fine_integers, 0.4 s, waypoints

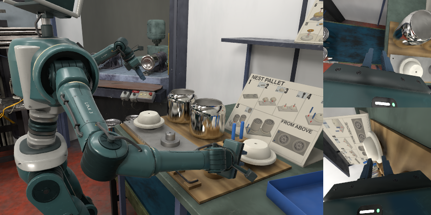R 535 -456 74, 87 34 -37, -35 -13 -93, 27. L 502 270 218, 52 -6 -85, -11 -99 0, 24. Base. Camera -56 -995 497, 45 84 -31, 88 -47 0
53458,-45567,7445,-16756,11518,-7753,2690,50175,26986,21840,29859,-1572,8484,2366,0,0,0

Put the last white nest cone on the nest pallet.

56616,-44381,4382,-16888,11388,-7677,2690,50154,26969,21845,29850,-1574,8483,2366,7,0,2
